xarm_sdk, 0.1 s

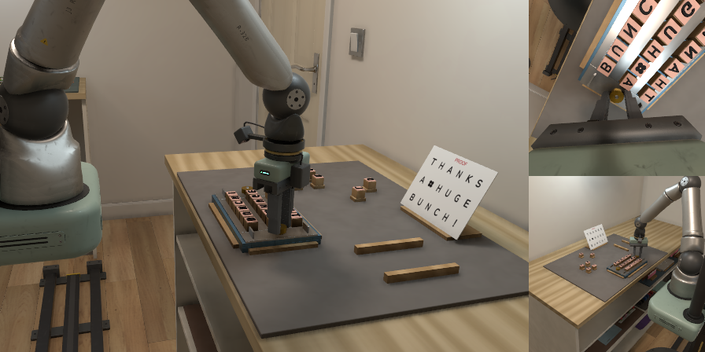R 434 -180 48, -1 0 -100, 77 64 0, 26. Base. Camera 138 -979 411, 30 90 -31, 95 -31 3
arm.set_servo_cartesian([434.4, -180.4, 47.7, -179.8, -0.4, 129.9])
arm.set_gripper_position(203)
base.move(0.0, 0.0, 0.0)

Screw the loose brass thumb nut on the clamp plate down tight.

arm.set_servo_cartesian([434.5, -180.2, 47.6, -179.8, -0.4, 110.8])
arm.set_gripper_position(0)
base.move(0.0, 0.2, 0.0)
